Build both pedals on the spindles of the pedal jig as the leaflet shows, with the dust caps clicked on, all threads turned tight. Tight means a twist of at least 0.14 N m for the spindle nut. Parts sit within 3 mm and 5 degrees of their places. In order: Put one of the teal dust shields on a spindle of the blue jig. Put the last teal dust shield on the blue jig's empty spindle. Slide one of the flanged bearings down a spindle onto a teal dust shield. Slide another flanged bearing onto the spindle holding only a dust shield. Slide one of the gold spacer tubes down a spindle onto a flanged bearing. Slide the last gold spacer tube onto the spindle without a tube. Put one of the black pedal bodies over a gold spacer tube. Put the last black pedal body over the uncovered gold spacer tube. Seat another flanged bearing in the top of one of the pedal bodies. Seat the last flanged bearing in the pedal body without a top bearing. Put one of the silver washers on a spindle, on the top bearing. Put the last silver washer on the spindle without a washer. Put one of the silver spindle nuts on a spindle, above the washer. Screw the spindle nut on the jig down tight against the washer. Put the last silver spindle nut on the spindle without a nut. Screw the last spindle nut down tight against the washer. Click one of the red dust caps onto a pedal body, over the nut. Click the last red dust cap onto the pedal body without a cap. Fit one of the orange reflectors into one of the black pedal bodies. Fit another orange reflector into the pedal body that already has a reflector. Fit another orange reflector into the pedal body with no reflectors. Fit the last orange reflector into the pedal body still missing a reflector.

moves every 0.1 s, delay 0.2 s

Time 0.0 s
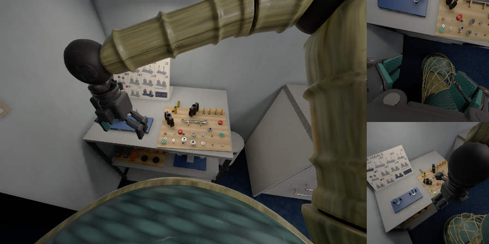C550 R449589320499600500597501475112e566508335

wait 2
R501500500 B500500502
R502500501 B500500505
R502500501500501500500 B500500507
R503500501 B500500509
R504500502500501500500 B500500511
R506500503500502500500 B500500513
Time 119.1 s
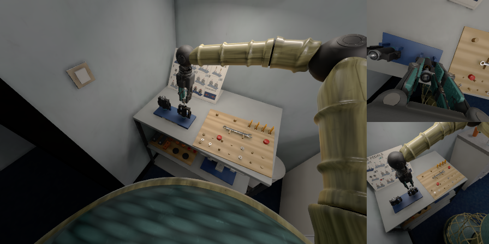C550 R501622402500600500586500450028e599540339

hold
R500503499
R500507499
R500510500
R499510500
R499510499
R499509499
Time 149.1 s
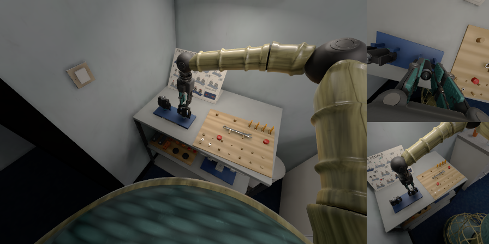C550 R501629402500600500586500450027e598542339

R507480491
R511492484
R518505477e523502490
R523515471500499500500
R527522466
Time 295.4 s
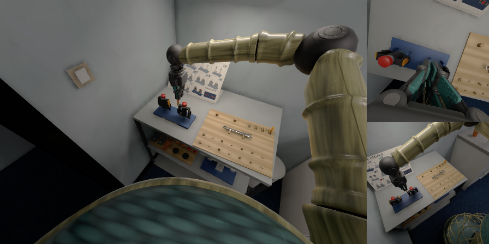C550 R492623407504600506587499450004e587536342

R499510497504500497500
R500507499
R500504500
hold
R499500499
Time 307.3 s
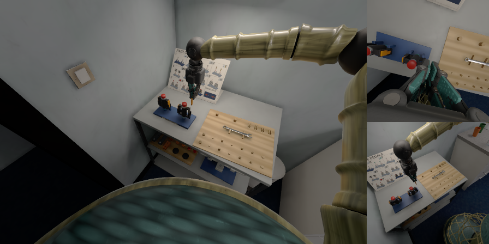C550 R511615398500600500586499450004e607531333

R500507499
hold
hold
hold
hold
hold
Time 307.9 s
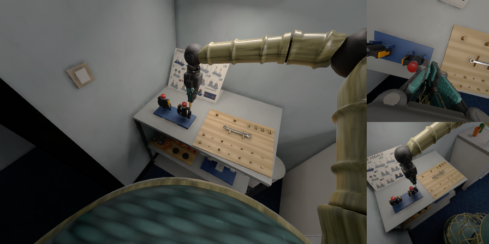C550 R510619398500600500586500450004e606533333

R500500500
hold
hold
hold
R500500499
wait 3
R499503500501498500500
R498507499502497499500
R497511497506498497500
R496512496509499497500
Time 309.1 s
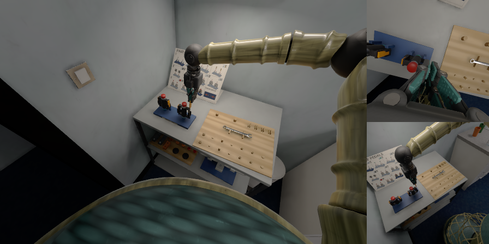C550 R510620398500600500587500451004e607534333

R496512495510499497500
R497511496509500497500
R499510498505500498500
R499508499
R500504500
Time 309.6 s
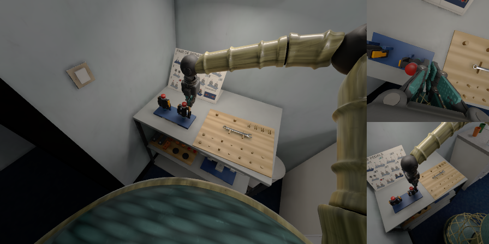C550 R509626396506599515588502452004e604531334

R500502500
R499501499
hold
R500501501496500502500
R501502503491500505500
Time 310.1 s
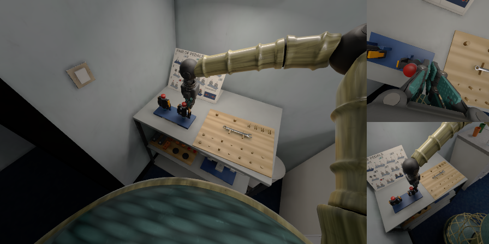C550 R508629396506599516588502453004e604531334

R502503505490500506500
R502504505491500505500
R501503503494500503500
hold
hold
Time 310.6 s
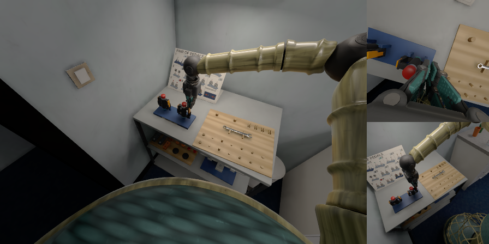C550 R509630398499600501588502452004e606539335

hold
R499501500500500499500
R499503500499500499500
R499505500499500499500
R500505500
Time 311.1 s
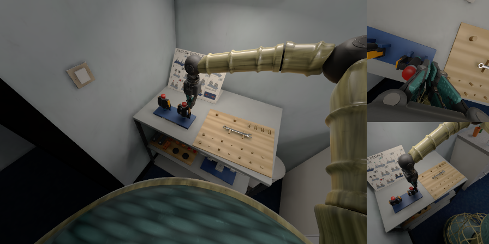C550 R509630398499600501588501452004e606539335

hold
hold
hold
R499500499500500500510
R499500499500500500507
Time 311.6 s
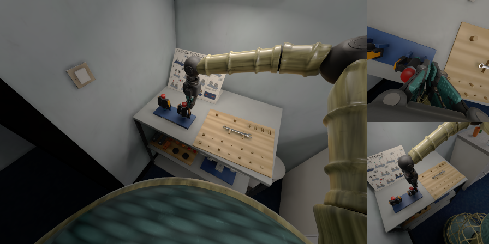C550 R509632398500600500588500452004e605540336

R500500500
hold
hold
hold
R500494500
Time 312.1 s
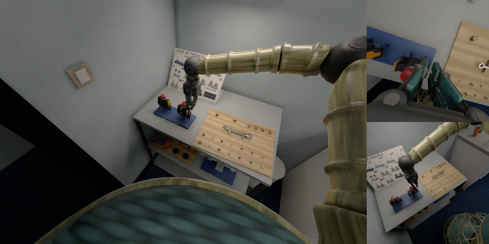C550 R509632398500600500588500452013e606540336

R500487499
R499476498
R497466496500500500540
R493458489500500499540
R489455482500500499540
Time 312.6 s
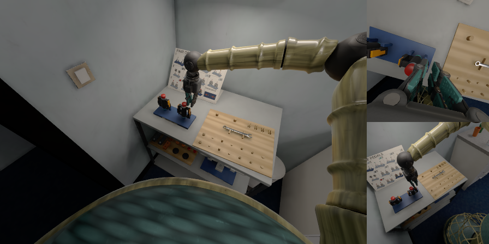C550 R509624397499600500588500452013e606537335

R489458480500500500540
R490466482500500500528
R493478488
R496487493499500500500
R498494497
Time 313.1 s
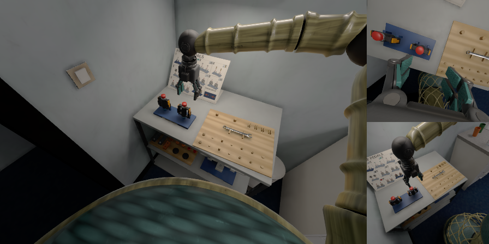C550 R504603388500600501588500453080e606524330

R499498499
hold
hold
hold
hold
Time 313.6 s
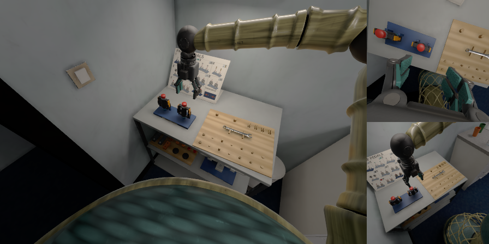C550 R503601387500600500588500452080e605522329

hold
hold
hold
hold
hold
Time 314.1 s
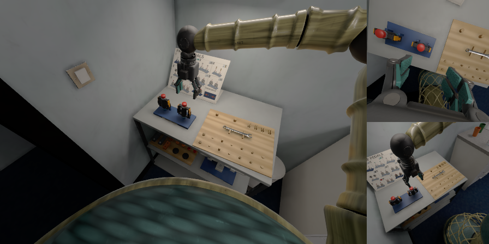C550 R503601387500600500588500452080e605522329

done
